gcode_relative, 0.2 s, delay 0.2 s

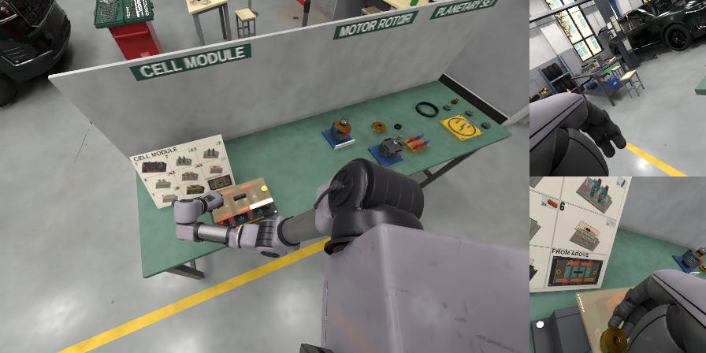R 466 -365 952, -1 0 -100, -30 -96 0, 27, tips 14 26 124, 22 69 125, 5 67 125, -12 43 55, -28 40 51. L 229 276 1057, 30 -14 -94, -95 -10 -29, 42, tips 15 -18 124, 23 -75 125, 5 -75 125, -13 -76 122, -34 -76 109. Base. Camera 173 -67 1787, 10 -51 -86, -98 -19 0

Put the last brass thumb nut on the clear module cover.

T1 G91 G1 X-0.9 Y-0.4 Z0.0 A0.4 B-0.2 C23.6 S40.4
T1 M100 (index) -0.5 -2.4 1.1
T1 M100 (ring) 0.1 -1.0 2.7
T1 M100 (little) 0.2 -0.9 2.9
T2 G91 G1 X0.0 Y0.0 Z0.0 A0.0 B0.0 C0.0 S42.0
